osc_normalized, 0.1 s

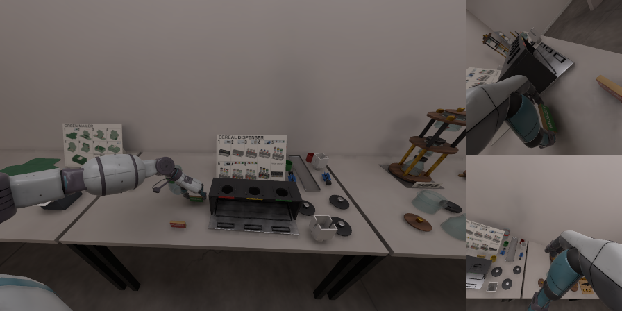R 633 -282 776, 0 0 -100, 100 0 0, 119, tips 21 -14 152, 30 130 154, 6 130 155. L 638 438 37, 21 7 -97, -31 95 1, 43, tips 22 -14 153, 21 -99 154, 9 -56 78. Base. Camera 197 35 683, 76 33 -56, 39 -92 0

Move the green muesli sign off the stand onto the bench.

[0.000, 0.000, 0.000, 0.000, 0.000, 0.000, -1.00, 0.000, 0.000, 0.000, 0.000, 0.000, 0.000, 0.000, 0.000, 0.000, -0.002, 0.001, -0.008, 0.000, 0.000, 0.000, 0.53, 0.000, 0.000, 0.000, 0.000, 0.000, 0.000, 0.000, 0.000, 0.000, 0.000, 0.000, 0.000]
